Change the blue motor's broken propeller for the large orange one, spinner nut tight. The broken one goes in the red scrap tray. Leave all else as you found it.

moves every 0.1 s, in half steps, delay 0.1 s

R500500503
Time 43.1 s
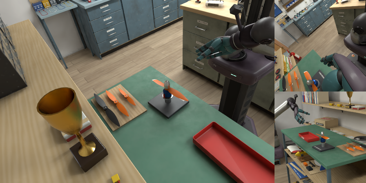C542 R548608414414551503522532592096t515488623i521606624m504606625r487607622l472604602e660622401

hold
Ri501500500r500489501l500498501
Ri502500500m501500500r500458494l502476507
Ri502500500m502500500r502437467l506446496
Rm502500500r503450447l507439468
Rr502477457l505462455
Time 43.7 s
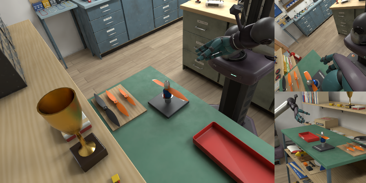C542 R548608414414551503522532592096t515488623i523605624m505606625r488562613l474577609e660622401

Rl501489465
Rl500500486
Rt500501500i501499500m500499500r500501495l500501494
R488506504500500490500t500512501i500485501m500488500
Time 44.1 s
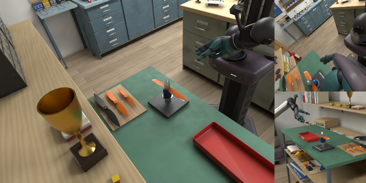C542 R548608414414551503522532592096t515488623i523606624m506606625r490539571l478538563e660622401

R466516506498500474500i500485501
R442530509499500456500t500514501i500487500m500488500
R422542510498500438500t500512500i500489500m500488500
R409550512498500428500t500513500i500488500m500488500
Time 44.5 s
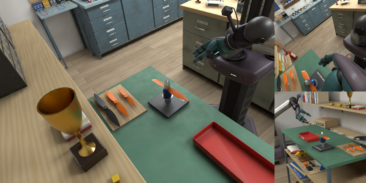C542 R543612415423564503527529592074t515502624i523589625m506593625r490540566l478539560e651611397

R403552512497500424500t500513500i500488500m500488500
R401554513496500422500t500512500i500495500m500488500
R401556513496500422500i500495500m500495500
R405554515495498428500t500502500m500495500
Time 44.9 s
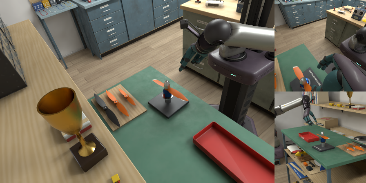C542 R528622416457590503537515591044t515518624i523577625m506577625r490540566l478539560e623594393

R414550513496498435500t500498500i500499500m500499500
R431540512497500447500t501511498i500494499m500492498r500500498l501500498e352470521
R449530509497500460500t500502500i500499500m500499500r501500500l501500499e384476523
R468518507498500474500t501514498i500493499m500493499r500500498l500500498
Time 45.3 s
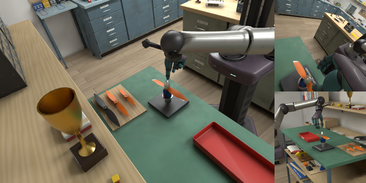C542 R517630417488599501540503591039t515520624i523574625m506574625r490540566l479539560e602590394

R484508505t499496501i500502501m500502501r500500501l500500501
Ri500502500
R498500504499500498500
R500500503
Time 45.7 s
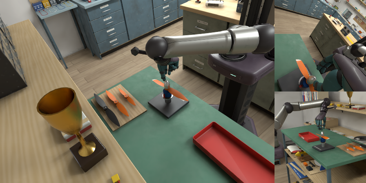C542 R513632418500600501541500591034t515524624i523572625m506572625r490540566l479539559e593588396

hold
hold
hold
R501498504
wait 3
R502518503t500502500m500499500
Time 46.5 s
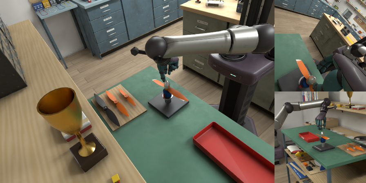C542 R513632418500600500541500591037t515521625i523573625m506573625r490540566l479539560e592588396

R503540500t501509499i500498500m500497499r500500499l500500499
R504558499t500502500m500498500r499500500l501500500
R504562499t501508498i500497500m500496499r500500499l500500499
R503554500t500503500i500497500m500496500r500500501l500500501
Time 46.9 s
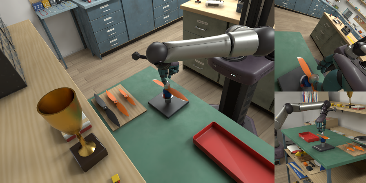C542 R514638418500600500541500591031t515526624i523571625m506571625r490540566l479539559e593590395

R504544502i500496500m500496500
R502526503t499498501i500496501m500496501
Rt500497500i500496500m500496500
Ri500495500m500495500
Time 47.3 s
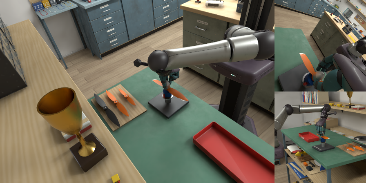C542 R514645418500600500541500591024t515527624i523566626m506566625r490540567l478539560e594593394

Rt500498500i500494500m500501500l500500499
Ri500497500
Rt501512497i499495498m500494497r500500498l501500498
Rt502524493i498490496m500488495r500500497l501500497
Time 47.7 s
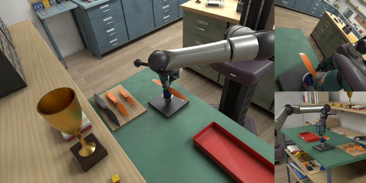C542 R514645418500600500541500591025t515525624i524564626m506566625r490540567l478539559e594593394

Rt503530489i498486495m500484494r500500497
R501498502498490501500t502520494i499489497m500489496r500500497l501500497
R501498502498476501500t501518494i499490496r500500497
R501498502500462500500i498491497r500500497l501501498
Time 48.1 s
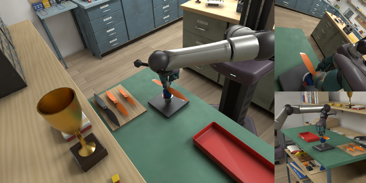C542 R514645418500600500538500592019t516530624i524563625m507564625r490540563l479539556e594593394

R501498502500452500500r500500497l500500498e546492497
R501498502500450500500t500521492i498489496m499488495l500500498
R502498503500448500500t499524491i498487495m499487494r500501497l500500498
R502498503500448500500t498526490i498486495m499487494l500501498
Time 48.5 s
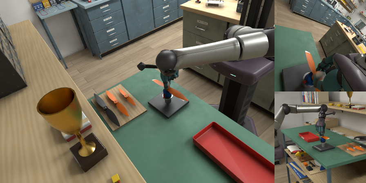C542 R514646418500600500511500599018t520530623i524563625m506563624r490540559l479540553e602590393

R502498503500448500500t496526490r500501498
R500498503501448502500t494525490r500501498l500501499
R500498503501446502500i498485495l500501499
R500498503501446502500t491525490r499501499
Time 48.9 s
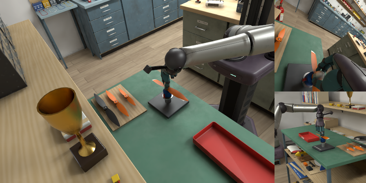C542 R514645418500600500482500598016t523531623i524563625m505561624r490541557l478541551e610586395

R501498502500446500500
R501498502498448501500t489524490i497487495r499502499
R500498503498446501500t487524490e540468522
R500498503498456501500
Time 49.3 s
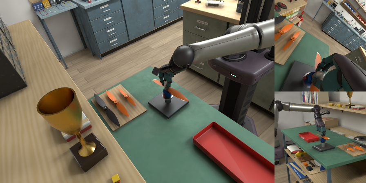C542 R514645418500600500454500589015t524532623i524562625m504562624r489543556l478541551e617581398

R501498502500470500500t486524490
hold
Rt490524490i498489496m501485494
hold
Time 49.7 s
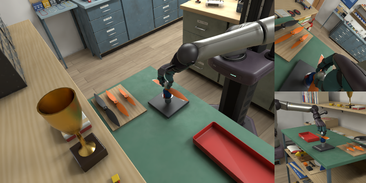C542 R513645417500600500443500582016t515532623i524561624m505565625r489543556l478541551e619579400

hold
R506500511500486500500t495520492i498492498m501486495
R506500511500470500500t495517493i499494498m501487495
R506500511500452500500t495516494i499495498m501488495
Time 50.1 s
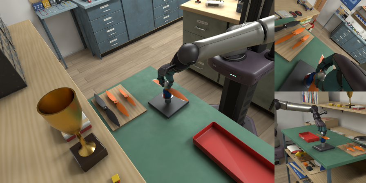C542 R513645417500600500437500578017t513531623i524560625m506565625r489543556l478541551e621577401

R506500511500438500500t495515495i499496499m500489496
R505500509499414498500t496515495i499497499
R505500509499392498500t497514495
R503500510500378500500
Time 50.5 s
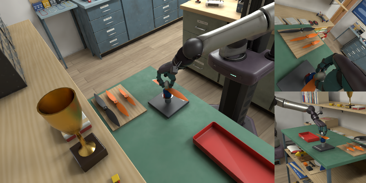C542 R514645417500600500414500551018t512530624i524560624m506565625r489543556l478541551e623569408

R503502510500374500500t498514495i499498499
R503502510500386500500m500491497
R502500509498404501500t498514496e414426674
R502498509498418504500e433458632
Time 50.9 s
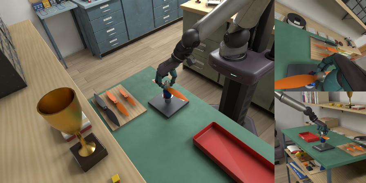C542 R514646417502600500402502481019t513529623i524561624m507564625r489543556l478541551e610544445

R500498507498428504500e446478597
R499498508500430503500
R499498508498428501500
R498498507498424501500
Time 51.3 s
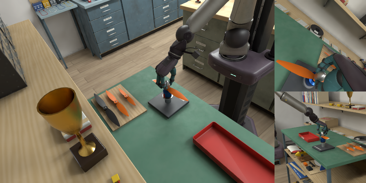C542 R515646417501600501415501448019t513529623i524561624m507564625r489543556l478541551e604541456

R498496507498420501500t499513496
R496498505498404501500
R496498505497384500500e421520470
R494498505497368500500
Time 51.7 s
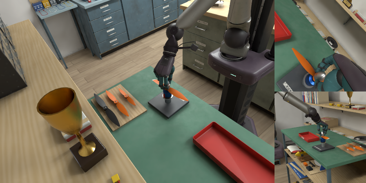C542 R515646417500600502448501414019t514529623i524562624m507565625r489543556l478541551e596541459

R494498505497360500500
R495498504497358500500
R495498504496358498500
R495498504498358497500e401554460
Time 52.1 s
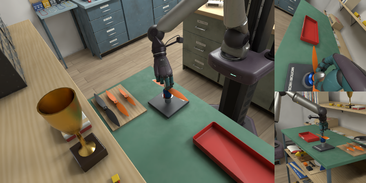C542 R515645418499600501533501405019t515529623i524562624m507564625r489543556l478541551e577548452

R496498501498358497500t498512497m499493497
R496496501500374497500t499505499i500499500m500497499
R497496500500400497500t500499500i500501500m500501500
R497496500499452498500t499497500i500502500m500503500
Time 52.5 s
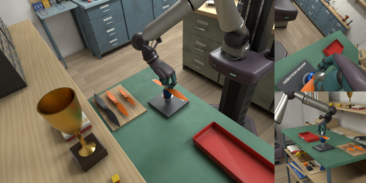C542 R514645418499600500583500445020t516529624i524563625m507565625r489543556l478541551e567554448

R500496500499506498500t498496500i500502500m500503500
R502498503500562500500t499498500
R501498504500604500500t499500500e548466523
R501498504500630500500t500501500i500501500m500501500r500500501
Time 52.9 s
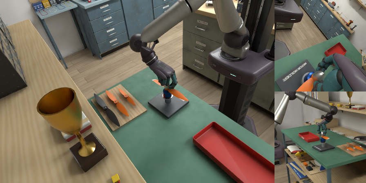C542 R514645417500600500581500441027t515525624i524565625m507568625r489543556l478541551e565555447

R500498503500642500500i500502500m500502500r500499502l500499502
R501496502500644500500
R502498503498646501500t500499500i500502500r500498503l500499504
R502498503498646501500l501499502
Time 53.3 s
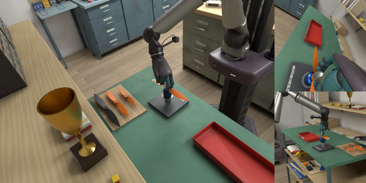C542 R514645417500600501506501400028t515525624i524568625m507570625r490542558l478540553e582546454

R502498503498646501500r500500502l501500502
R502498503498628501500r500500502l501500502
R502498503498604501500t500499501i499501500
R501498502500584503500m499500500r500500502l500500502
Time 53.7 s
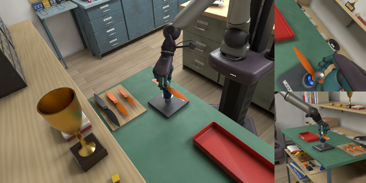C542 R514645418501600500437501423030t515525624i524569625m507570625r490541561l479540556e597541460

R500498500500574503500r500500502l500500502e544496491
R500498500500570503500r500500502
R500496500500568503500r500500502l500500502
R500498500498566501500r500500502e543508444
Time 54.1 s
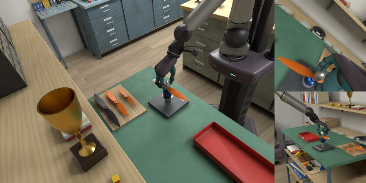C542 R514645418501600500411501454031t514524625i523569625m506570625r490541564l478540558e604541457

R500496500500564500500e546516429
R498498501500572500500l501499501
R498498501501590502500r500499501
R500496500501612502500
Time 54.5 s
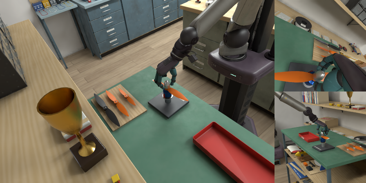C542 R514646418501600500401501486031t514524625i523569625m506570625r490541565l478539559e609543448

R499492498501628504500e576626297
R500494497500640503500
R500496500501644502500
R501502502500646500500
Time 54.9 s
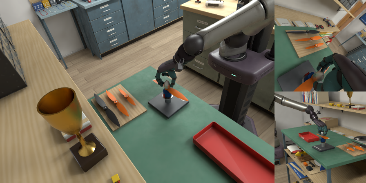C542 R514644418500600499416500554031t514524625i523569625m506570625r490540566l479539560e621560417

R501504502499646498500
R501504502499644498500t501506500i500496500m500495500
R502504503500624497500
R502504503499598496500t500506500m500495500
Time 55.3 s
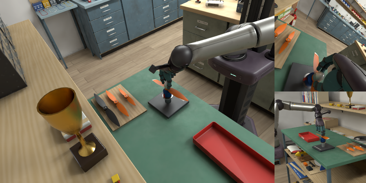C542 R514644418498600500489500599024t515528625i523566625m506566625r490540566l479539560e609583397

R502504503499562496500t500500499i500496501
Ri500496500m500500499
Rt501503499i500501500m500498499
Rt501511498i500499499m500496499r500500499l500500499
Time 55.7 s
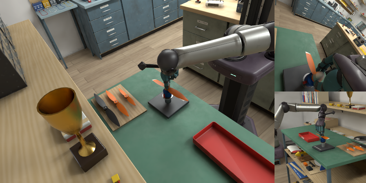C542 R514645418499600501516500599023t515527624i524565626m506566625r490540566l479539560e601587395

Rt502515497i499496498m500493498r500500497l501500497
Rt501511497m500495498
R501500504499488498500t501512497i499494498m500494498r500500497l501501497
R501500504500468500500r500500497l501500497
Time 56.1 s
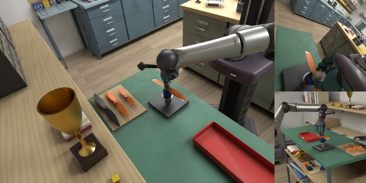C542 R514645417500600500515500599020t515530624i524565625m506565625r490540563l479539557e601586395

R501500504500434500500e561474511
R500500503500400500500r500500497l500500498
R500498503500374500500
R500498503500360500500t501514496i499494498r500501497l500501498
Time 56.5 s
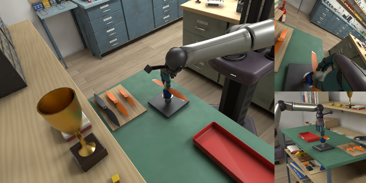C542 R514645418500600500478501597020t515530624i524565625m506564625r490540560l479539554e608582397

R500500503501356502500t501516495i499493498m500493497l500501498
R500500503500356503500t501518495i499492498r500501498
R500500503500358503500l500501499
R500502503500360503500r500501499l500501499
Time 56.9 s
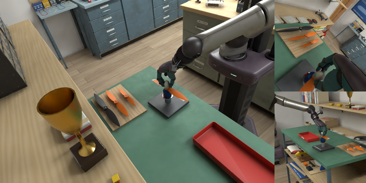C542 R514645418501600500414501551020t515529624i524564625m506564625r490541557l479540552e621565412

R500502503500372503500m500494498
R501500502498394504500
R501500502498414504500r499501499e433450642
R501500502500428503500
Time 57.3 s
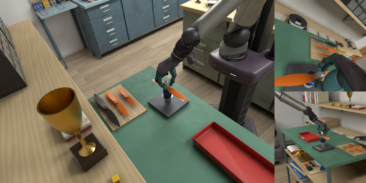C542 R514645418501600500402501479019t516530624i524564625m506564625r490542556l478541551e609542449

R498500501498434501500e453486577
R500500503500434500500
R498500501498432501500
R498498501497432500500
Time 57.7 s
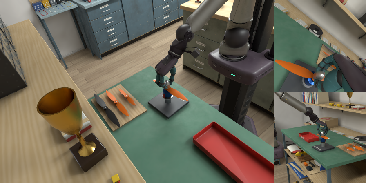C542 R514645418500600501417501445019t516530624i524565625m506564625r489542556l478541551e602541460

R498500501497430500500
R498500501497418500500
R497500500497396500500
R497500500497376500500e409524464
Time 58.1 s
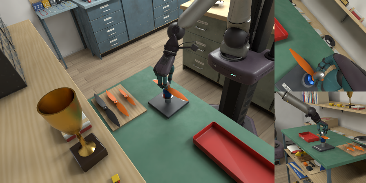C542 R514645418500600501443501418019t516531624i524565625m506564625r489542556l478541551e597541461

R499498498496362498500t499516495r500501500l500501500
R499500498498356497500
R500500500498354497500
R500500500499354496500
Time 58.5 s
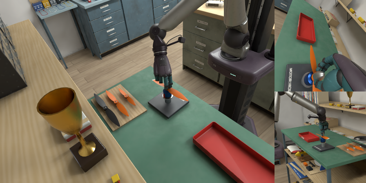C542 R514645418498600501515501401019t515530624i524564625m506564625r490543556l478542551e583545455

R501500502499354496500
R501500502499366496500t500509498i499496499m500497499e421554460
R501500502499388496500t500499500i500499500m500499500
Rt500498500i500502500m500502500
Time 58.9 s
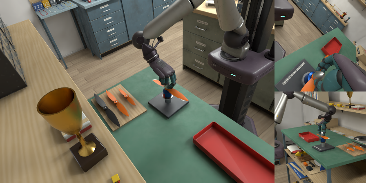C542 R514645418499600500585501447021t516529625i524565625m506564625r490543556l478542551e566555449

R501502502500488497500t500496500i500504500m500504500
R500500503500546497500t500497500i500505500m500505500
R500500503500594500500i500503500m500503500
R500498503500624500500t500498500r500499502l500499501
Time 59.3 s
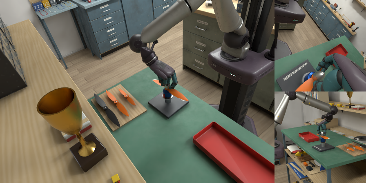C542 R514645418500600500579500439029t516525625i524569625m506569625r490543556l478542551e566554449

R501498502499640498500m500501500r500498506l501497503e582452531
R502498503499646498500r500499504l501497504
R501498502497648500500r501497504l500500504
R501498504498648501500r500498504l501500503
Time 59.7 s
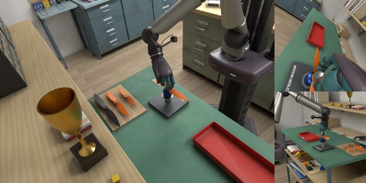C542 R514645417500600501522501402031t515524625i524569625m506570625r490541561l478539555e576548453

R501498504498646501500
R501498504498634501500r500500502l500500502
R502496503498610501500r500501502l500500502
R501496502498588501500
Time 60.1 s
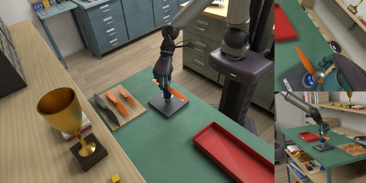C542 R514645418501600500446501416031t515524625i524569625m506570625r490539564l478540558e593542459

R500496500500574503500
R500498500501568502500l501499501
R500498500501566502500
R500498500498564501500
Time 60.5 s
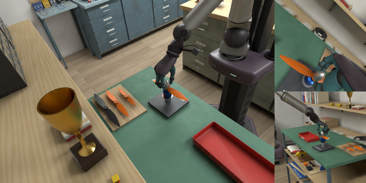C542 R514645418501600501416501446031t515524625i524569625m506570625r490540566l479539559e601541460

R499498498498564501500
R499498498498562501500
R498498501501576502500e561532385
R498496501501598502500
